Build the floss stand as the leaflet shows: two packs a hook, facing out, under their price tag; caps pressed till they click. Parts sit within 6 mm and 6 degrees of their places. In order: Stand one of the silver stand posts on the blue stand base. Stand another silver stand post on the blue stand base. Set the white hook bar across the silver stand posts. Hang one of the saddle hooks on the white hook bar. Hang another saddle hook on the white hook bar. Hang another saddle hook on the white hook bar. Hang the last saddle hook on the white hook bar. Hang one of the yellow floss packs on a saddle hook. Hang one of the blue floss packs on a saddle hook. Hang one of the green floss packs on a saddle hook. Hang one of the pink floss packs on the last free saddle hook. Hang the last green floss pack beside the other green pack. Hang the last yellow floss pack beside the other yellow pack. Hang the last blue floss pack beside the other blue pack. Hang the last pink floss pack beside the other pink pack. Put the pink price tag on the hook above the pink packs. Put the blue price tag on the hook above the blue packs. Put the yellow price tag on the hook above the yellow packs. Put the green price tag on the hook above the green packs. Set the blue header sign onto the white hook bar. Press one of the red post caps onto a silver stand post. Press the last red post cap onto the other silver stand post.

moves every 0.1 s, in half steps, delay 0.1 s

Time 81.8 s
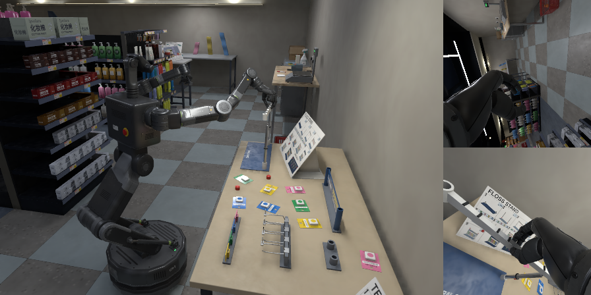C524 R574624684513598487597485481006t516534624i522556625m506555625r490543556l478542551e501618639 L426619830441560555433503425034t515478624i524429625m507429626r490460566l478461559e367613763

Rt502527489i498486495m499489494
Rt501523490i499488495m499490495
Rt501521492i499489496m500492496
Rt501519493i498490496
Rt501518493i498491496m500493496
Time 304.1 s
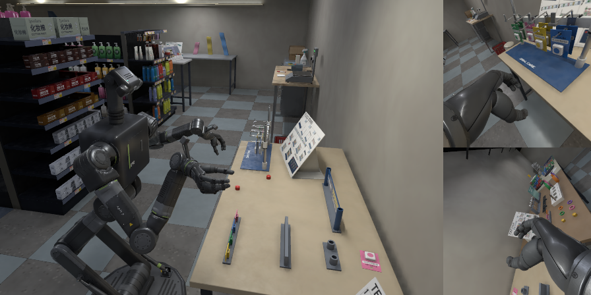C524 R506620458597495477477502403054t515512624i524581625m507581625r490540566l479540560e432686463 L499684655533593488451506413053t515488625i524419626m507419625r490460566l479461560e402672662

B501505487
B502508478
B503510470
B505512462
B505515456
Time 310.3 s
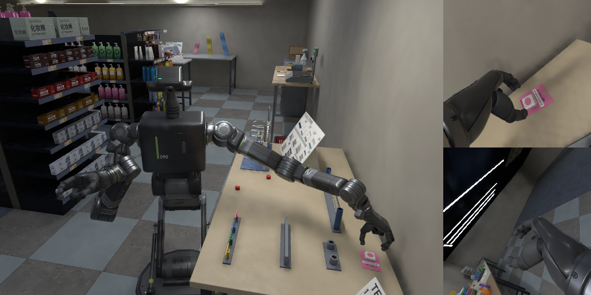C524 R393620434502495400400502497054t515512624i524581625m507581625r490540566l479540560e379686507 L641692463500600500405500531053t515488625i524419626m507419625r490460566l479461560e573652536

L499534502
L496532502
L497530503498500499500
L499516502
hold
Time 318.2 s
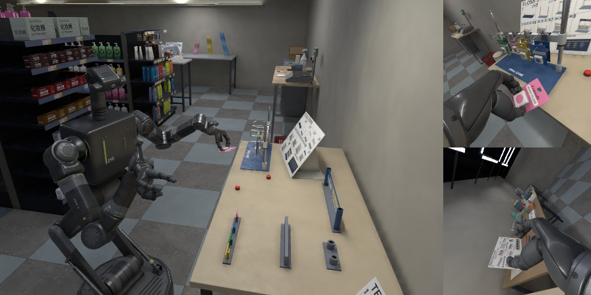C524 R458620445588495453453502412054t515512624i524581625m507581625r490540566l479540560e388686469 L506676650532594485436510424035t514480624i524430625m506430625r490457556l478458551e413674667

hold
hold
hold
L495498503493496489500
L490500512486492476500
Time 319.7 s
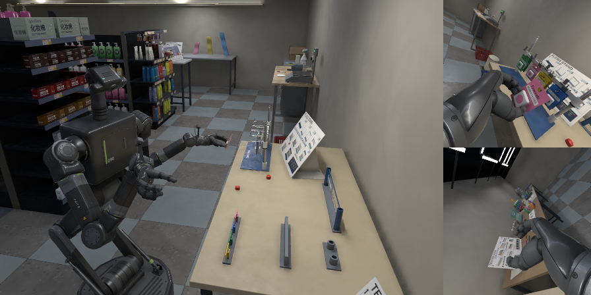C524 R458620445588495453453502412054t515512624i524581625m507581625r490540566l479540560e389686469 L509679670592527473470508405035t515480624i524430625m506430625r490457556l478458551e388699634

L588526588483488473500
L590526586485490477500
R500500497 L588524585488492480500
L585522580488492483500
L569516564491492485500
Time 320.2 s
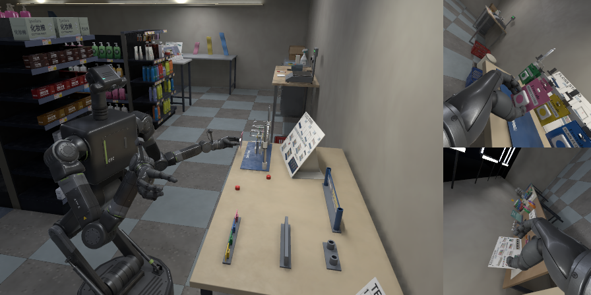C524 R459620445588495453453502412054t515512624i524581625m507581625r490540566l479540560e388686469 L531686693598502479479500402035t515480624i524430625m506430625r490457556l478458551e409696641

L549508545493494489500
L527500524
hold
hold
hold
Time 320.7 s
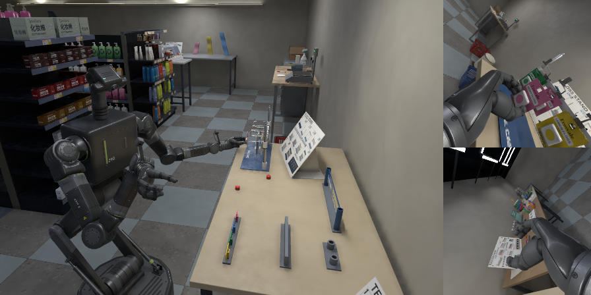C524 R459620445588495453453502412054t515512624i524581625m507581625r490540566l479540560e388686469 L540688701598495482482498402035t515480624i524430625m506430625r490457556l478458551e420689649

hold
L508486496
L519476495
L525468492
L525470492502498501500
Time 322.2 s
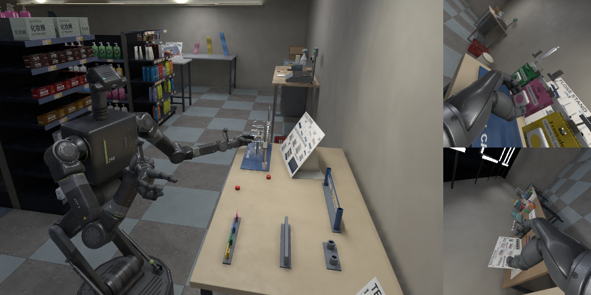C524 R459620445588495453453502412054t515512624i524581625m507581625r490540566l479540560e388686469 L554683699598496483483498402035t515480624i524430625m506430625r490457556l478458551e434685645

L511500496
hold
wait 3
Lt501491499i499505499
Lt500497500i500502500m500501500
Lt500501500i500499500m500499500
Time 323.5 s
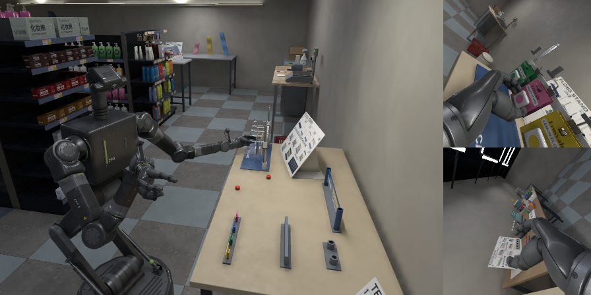C524 R459620445588495453453502412054t515512624i524581625m507581625r490540566l479540560e388686469 L556683698598496483483498402040t514483625i524428626m506427625r490457556l478458551e437683645

Lt501504500i500493500r500501504l501502505
Lt501501500r500502507l500501504
Ll501502504
Lr500501504l500501505
L494496501
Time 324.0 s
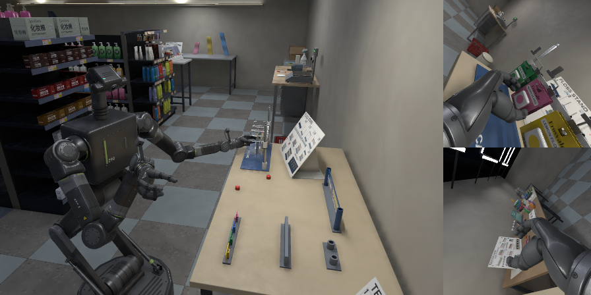C524 R459620445588495453453502412054t515512624i524581625m507581625r490540566l479540560e388686469 L556683698598496483483498402053t515487625i524419626m506419625r490460563l478460555e437683645

L471498504r500500502
L442500507
L424500510
L420498507500502500500t500497500i500503500m500503500
L421498482502510510500t500492500i500508500m500508500
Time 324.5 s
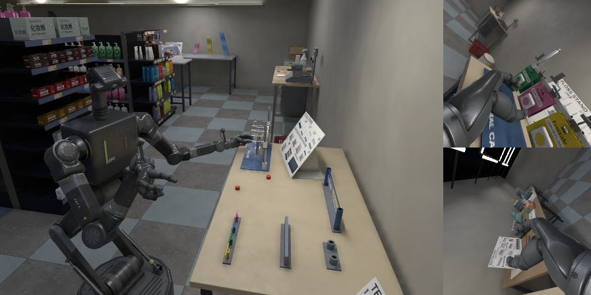C524 R459620445588495453453502412054t515512624i524581625m507581625r490540566l479540560e388686469 L547684700598497483483498402053t515487625i524419626m506419625r490460566l478461560e428688645

L431498449506518521500t500488500i500512500m500512500
L454494411510528532500t500496500i500505500m500505500e419504524
L477492383512534539500t500495499i500503499m500502499r500500499l501500499e439488533
L491492369514538540500t500499500i500503500m500502500r499500500l501500500e460476542
L494494366515538541500t500496500i500504500m500504500e479468548
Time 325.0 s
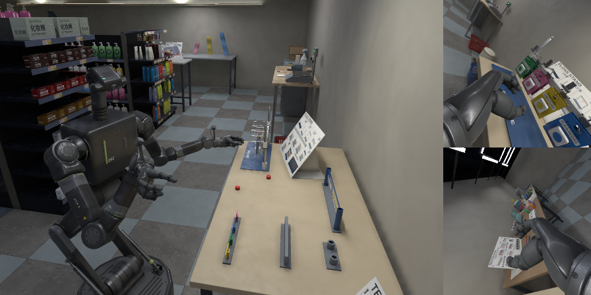C524 R458620445588495453453502412054t515512624i524581625m507581625r490540566l479540560e388686469 L532684684593517467467498406035t515478624i524429625m506428625r490460566l479461559e408691649

L495496364518540541500t500499500i500501500m500501500r500500501
L495494364521540538500t500495499i500502499m500502499r501500500
L495496364523542535500t500498500i500501500m500501500
L493496363525542533500t500497500i500502500
L493494363527542530500t500494499i499503500m500503500r499500498l500499498e555444543
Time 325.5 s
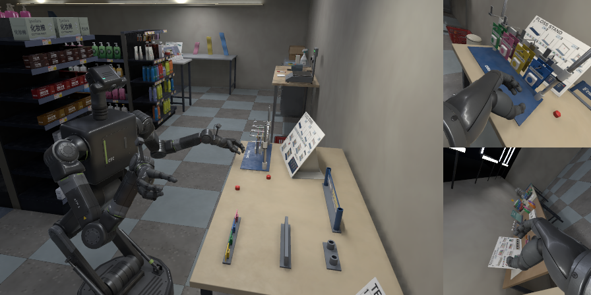C524 R459620445588495453453502412054t515512624i524581625m507581625r490540566l479540560e388686469 L530685650566552446439496421026t515473624i524433625m506432625r491460566l479461560e407683660

L495494361528542528500t500501500i500500501m500501500r499500500l500499500
L495494361530542527500i500499500l500500501
L495494361531542525500
L494496366532538521500r500500501
L493496370533536517500
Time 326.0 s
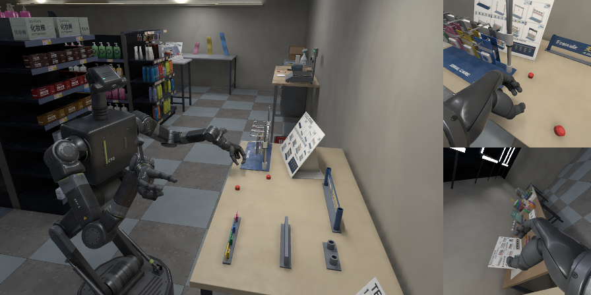C524 R459620445588495453453502412054t515512624i524581625m507581625r490540566l479540560e388686469 L527685615530578445416494447025t515473624i524433625m506433625r490460566l479461560e426669666

L491496369534536515500
L491496369534534512500
L491496363535534511500
L489496359536536509500
L488496356539536506500
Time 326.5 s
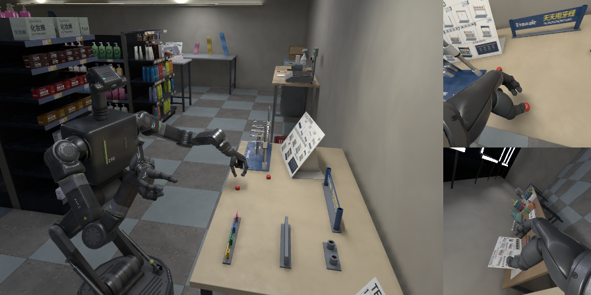C524 R459620445588495453453502412054t515512624i524581625m507581625r490540566l479540560e389686469 L524686583504594467404495472026t515474624i524433625m506433625r490460566l479461560e451666650

L487498358539532503500
L486498356540530502500
L486498359540528499500
L484498358539526496500
L482500358540522492500
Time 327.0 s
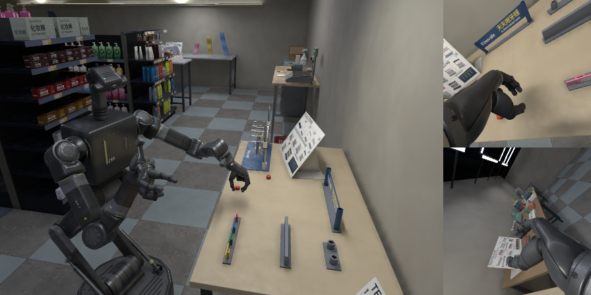C524 R459620444588495453453502412054t515512624i524581625m507581625r490540566l479540560e389686469 L521687548495600501400495499026t515474624i524433625m506433625r490460566l479461560e468665615

L482500361542520490500
L482500361540520489500e492448346
L484500384533518491500
L487500415525514492500
L492502452514508496500
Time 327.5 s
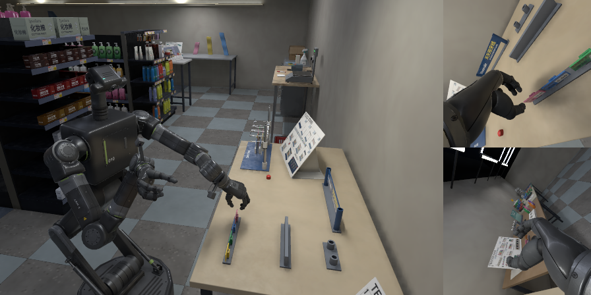C524 R459620444588495453453503412054t515512624i524581625m507581625r490540566l479540560e388686469 L518687514505593536401499516026t515474624i524433625m506433625r490460566l479461560e469654576

hold
hold
hold
L499498502
L499504504
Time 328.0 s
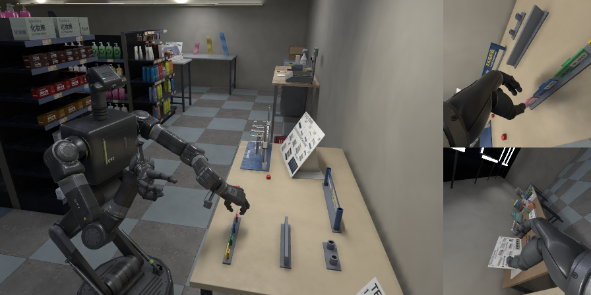C524 R459620444588495453453502412054t515512624i524581625m507581625r490540566l479540560e388686469 L517687508508590542402500520026t515474624i524433625m506433625r490460566l479461560e467652569

L501522514
L505536522497500500500
L504540524
L504534521
L502534517
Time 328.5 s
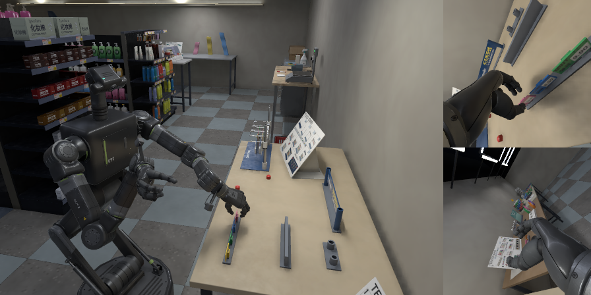C524 R459620444588495453453502412054t515512624i524581625m507581625r490540566l479540560e388686469 L518693511508591541402500520026t515474624i524433625m506433625r490460566l479461560e467656572

L501526514
L501514508
hold
L499498502
Lt500496500i500504500m500504500
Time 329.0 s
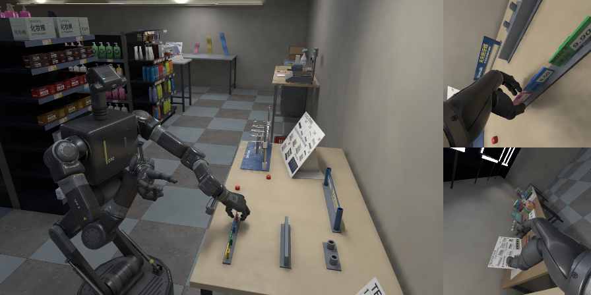C524 R459620444588495453453502412054t515512624i524581625m507581625r490540566l479540560e388686469 L519699514508591541402500520026t515474624i524433625m506433625r490460566l479461560e466659575

hold
Lt500496500i500504500m500504500
Lt500496500i500504500m500504500
Li500504500m500504500
Lt500497500i500504500m500504500
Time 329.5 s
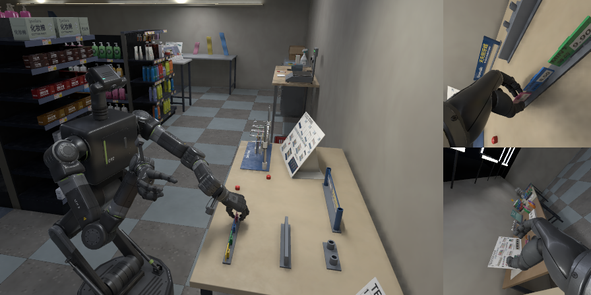C524 R459620444588495453453502412054t515512624i524581625m507581625r490540566l479540560e388686469 L519699514508591541402500520015t515469624i524438625m506439625r490460566l479461560e466659575

Lt500496500i500505500m500504500
Li500505500m500504500
Lt499496500i500505500m500505500
Lt500499500i500501500m500501500
Lt500494498i499502499m500501499r500500499l500500499
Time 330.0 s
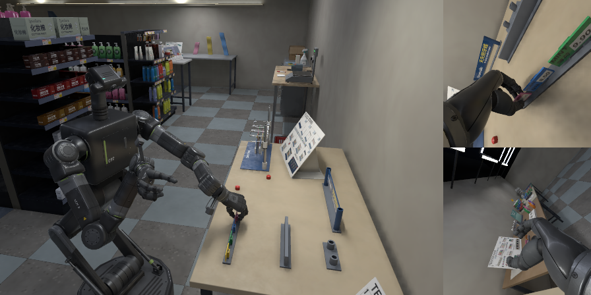C524 R459620444588495453453502412054t515512624i524581625m507581625r490540566l479540560e388686469 L519699514508591541402500520008t515467625i524444626m506444626r490460566l479461560e466659575

Lt501489496i499503498m500503497r500500497l500500497
Lt501488496i499505498m500504497l501500497
Li499506498m500506498r500500497
Lr500500497l501499497
hold
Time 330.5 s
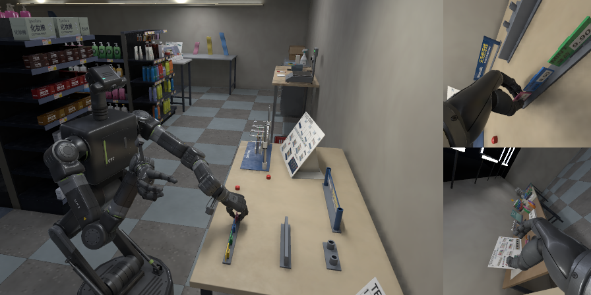C524 R459620444588495453453502412054t515512624i524581625m507581625r490540566l479540560e388686469 L519699514508591541402500520006t515465624i524443625m507443625r490460563l479461557e466659575

Lr500500497
Lr500500497l500500498
hold
L497498503r500499497l500500498
L498498506
hold
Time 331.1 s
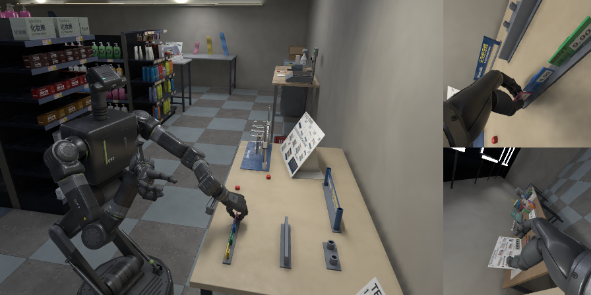C524 R459620444588495453453502412054t515512624i524581625m507581625r490540566l479540560e388686469 L519699514508591541402500520006t515465624i524444625m507443625r490460558l479460553e466659575

Lt501489497r500499499l500499499
hold
hold
Lm499506497r499499499l500499499e506494502
Le515478504
Le522462508
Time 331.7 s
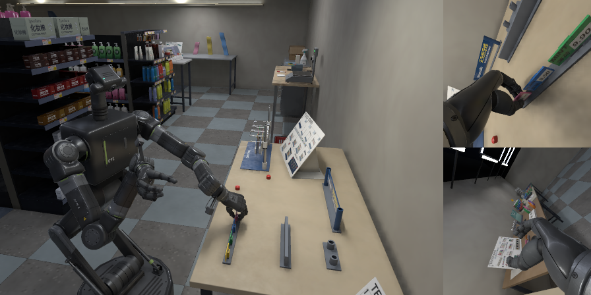C524 R459620444588495453453502412054t515512624i524581625m507581625r490540566l479540560e388686469 L518699514508591541402500520006t516465624i524443625m507443625r490458556l478459551e467659575

Le523452506
Le522450505
Le519450502
L497498503500500500500e516448500
Le514446496
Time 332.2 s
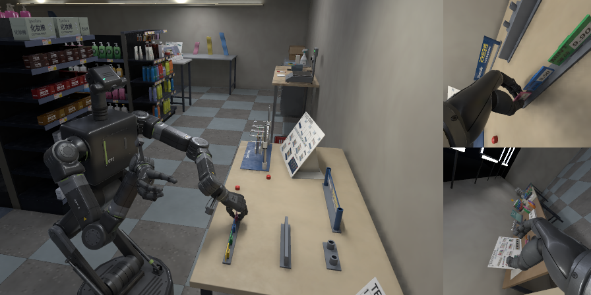C524 R459620444588495453453503412054t515512624i524581625m507581625r490540566l479540560e389686469 L518699514509591541402500520006t516465624i524443625m506444625r490458556l478458551e472647577

Le511446493
Le508448491
Le503452490
hold
hold
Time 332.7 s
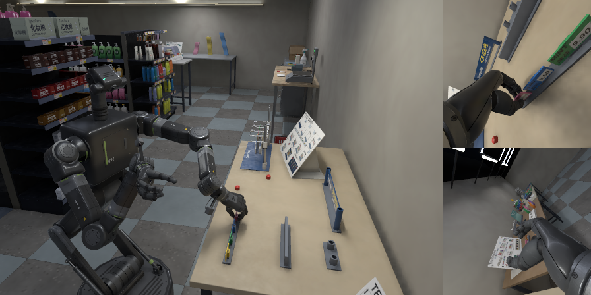C524 R459620444588495453453503412054t515512624i524581625m507581625r490540566l479540560e389686469 L518699514509591541402501520006t516465624i524443625m506444625r490458556l478458551e475634575

L499498504
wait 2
L500478503
L502456504
L502428507
L501412514e510450516
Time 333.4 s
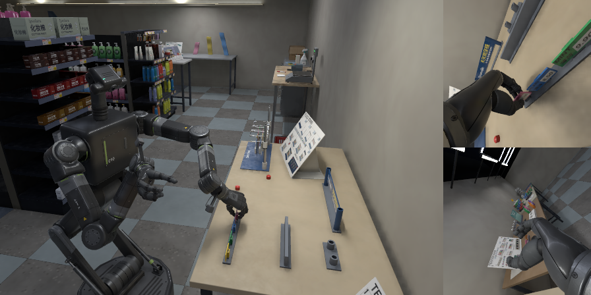C524 R459620444588495453453503412054t515512624i524581625m507581625r490540566l479540560e388686469 L519695514508591541402500520006t516465624i524443625m506444625r490458556l478458551e475631576

L505398535500500503500e515438535
L510394560502498504500
L514394578501498506500
L514394584502500507500
L514394584502500507500
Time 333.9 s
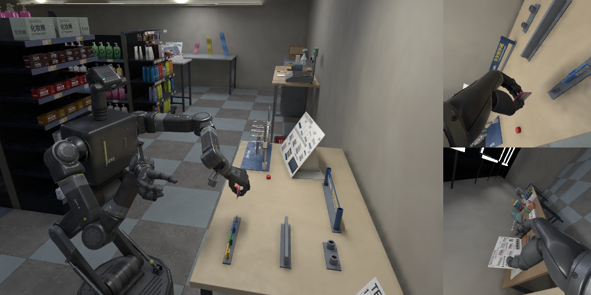C524 R459620444588495453453502412054t515512624i524581625m507581625r490540566l479540560e388686469 L521671525506591541402498519006t516465624i524443625m506444625r490458556l478458551e479617588

L514396584502498507500e499448574
L514400587502498507500e496452574
L516406594502500507500e492458573
L517420602502500507500e487466582
L518434610501500506500
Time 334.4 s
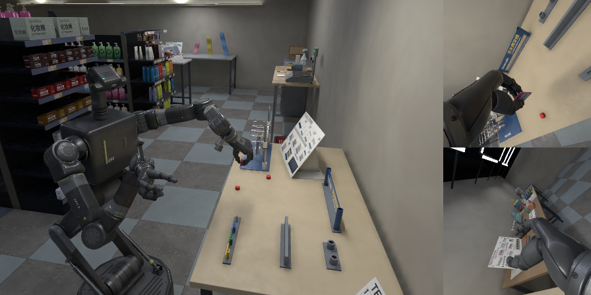C524 R459620444588495453453502412054t515512624i524581625m507581625r490540566l479540560e388686469 L525646547501591542402492519006t516465624i524443625m506444625r490458556l478458551e478605608

L521448620499500504500
L520462625499500504500
L520478627499500504500
L520488627497500503500
L523494630497500503500e463514589
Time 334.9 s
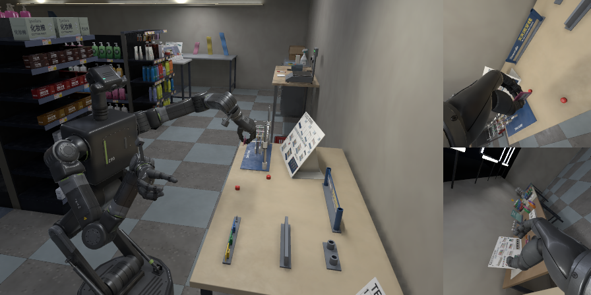C524 R459620445588495453453502412054t515512624i524581625m507581625r490540566l479540560e388686469 L530634578497591542403488519006t516465624i524443625m506444625r490458556l478458551e473604632

L520496630497500500500
L520496627
L520496627497502497500
L520496627498502496500
L519496629498500496500
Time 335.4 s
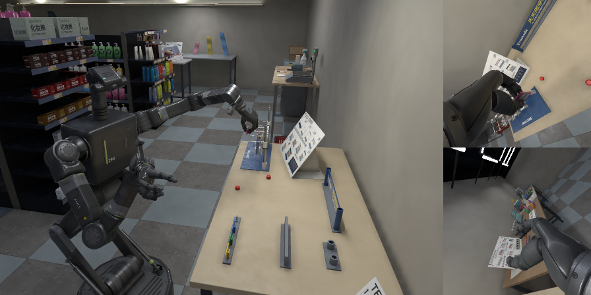C524 R459620445588495453453502412054t515512624i524581625m507581625r490540566l479540560e388686469 L536634611497592539403488520006t516465624i524443625m506444625r490458556l478458551e463609653

L519496629499500494500
L519498629498500493500
L520502627499502492500
L519504629499500492500
L518508626500500490500
